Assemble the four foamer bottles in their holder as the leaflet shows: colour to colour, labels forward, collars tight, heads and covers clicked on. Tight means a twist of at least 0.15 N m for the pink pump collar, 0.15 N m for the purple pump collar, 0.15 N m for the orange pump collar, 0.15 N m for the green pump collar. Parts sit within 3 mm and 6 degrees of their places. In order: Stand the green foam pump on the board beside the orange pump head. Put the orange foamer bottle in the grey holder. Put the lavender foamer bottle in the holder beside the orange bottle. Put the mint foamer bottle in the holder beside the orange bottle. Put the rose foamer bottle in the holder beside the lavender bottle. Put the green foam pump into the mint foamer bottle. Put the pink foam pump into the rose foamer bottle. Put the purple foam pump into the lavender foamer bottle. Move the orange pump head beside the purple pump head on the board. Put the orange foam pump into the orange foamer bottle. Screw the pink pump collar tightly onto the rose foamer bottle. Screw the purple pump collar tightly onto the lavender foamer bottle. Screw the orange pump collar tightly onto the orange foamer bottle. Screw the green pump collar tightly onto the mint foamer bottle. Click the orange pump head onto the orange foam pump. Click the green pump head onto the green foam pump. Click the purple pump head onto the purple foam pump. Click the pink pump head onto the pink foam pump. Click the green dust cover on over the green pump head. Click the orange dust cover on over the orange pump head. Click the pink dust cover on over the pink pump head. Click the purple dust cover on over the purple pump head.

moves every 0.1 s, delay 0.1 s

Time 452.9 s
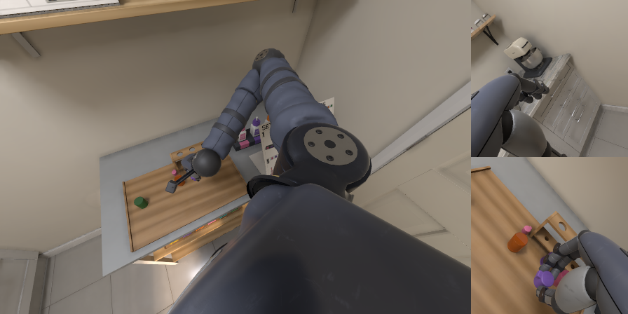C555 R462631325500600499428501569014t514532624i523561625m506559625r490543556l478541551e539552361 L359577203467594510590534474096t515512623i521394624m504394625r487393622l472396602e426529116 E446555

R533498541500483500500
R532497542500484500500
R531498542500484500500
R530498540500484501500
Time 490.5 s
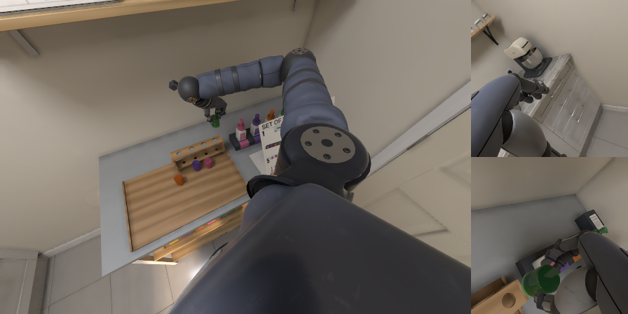C555 R481614385500600500559500581031t515524624i524571625m506569625r490543556l478542551e545552360 L359577203467594510590534474096t515512623i521394624m504394625r487393622l472396602e427529116 E446555

R548500525500515500500
R549499523501514500500
R549500523501514499500
R549500523500515499500
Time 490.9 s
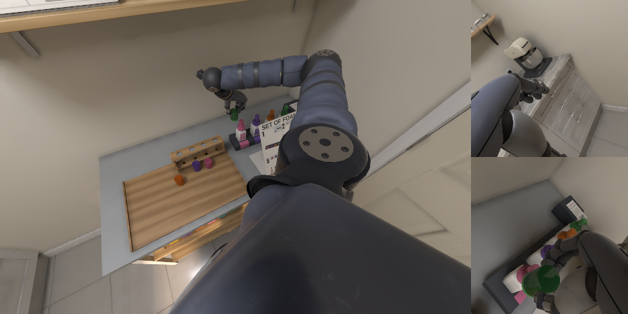C555 R502614396501600500575499566031t515524624i524571625m506569625r490543556l478542551e558551356 L359577203467594510590534474096t515512623i521394624m504394625r487393622l472396602e426529116 E446555

R549500523500515500500
R549500523500514500500t501523493
R549500523500514500500
R549499523500515500500
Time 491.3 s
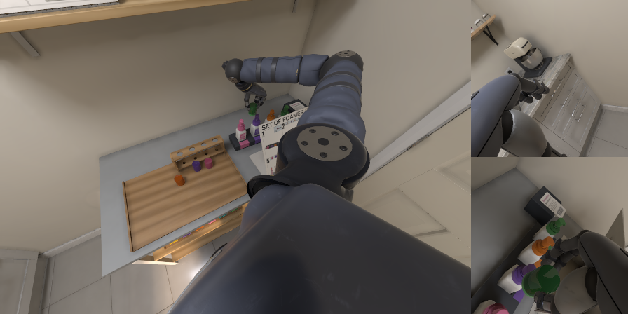C555 R524615406500600500588500547031t514524624i524571625m506569625r490543556l478542551e568550351 L359577203467594510590534474096t515512623i521394624m504394625r487393622l472396602e426529116 E446555

R549499523500515499500
R549500523501514499500
R549500523501514500500
R549500522500515500500
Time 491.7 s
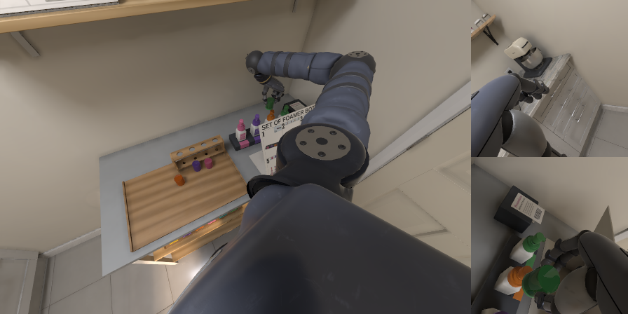C555 R546614416500600500596500526031t514524624i524571625m506569625r490543556l478542551e572549349 L359577203467594510590534474096t515512623i521394624m504394625r487393622l472396602e426529116 E446555

R549502522500515499500
R546505522501513499500
R534512517501510500500
R522517510501507499500
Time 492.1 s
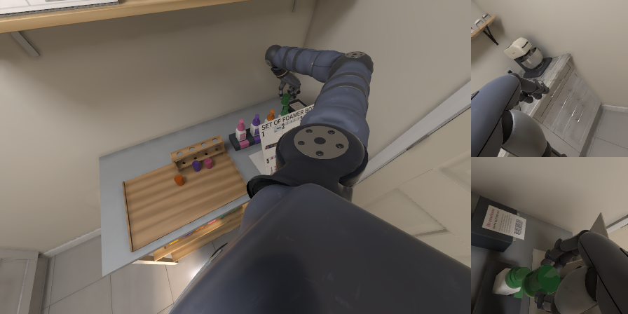C555 R565617425500600499600500507031t514524624i524571625m506569625r490543556l478542551e569550351 L359577203467594510590534474096t515512623i521394624m504394625r487393622l472396602e426529116 E446555

R510513505
R503504501500501500500
hold
hold
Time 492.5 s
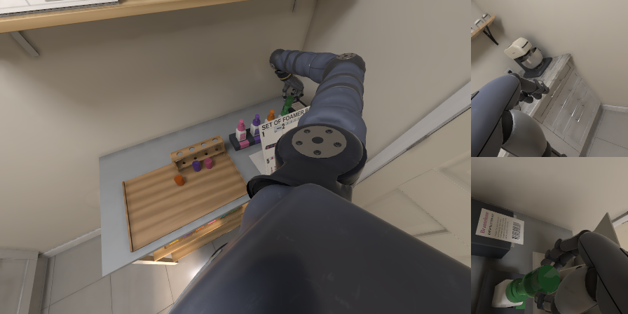C555 R568620426500600499600500504031t514524624i524571625m506569625r490543556l478542551e567551351 L359577203467594510590534474096t515512623i521394624m504394625r487393622l472396602e426529116 E446555

hold
hold
R500502501501500500500
R499504500
R499505499501500500500
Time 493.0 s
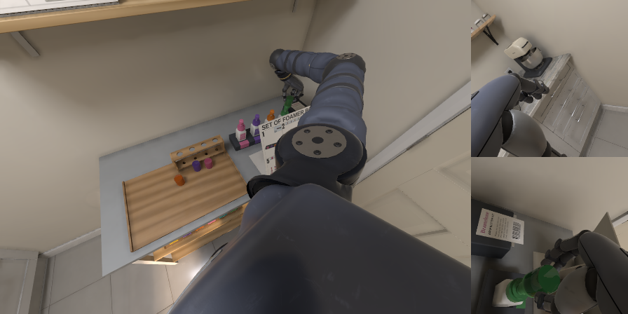C555 R568621427500600500600499504031t514524624i524571625m506569625r490543556l478542551e567551351 L359577203467594510590534474096t515512623i521394624m504394625r487393622l472396602e426529116 E446555

R499505498
R500505499501500501500
R501506500
R501506499501500501500
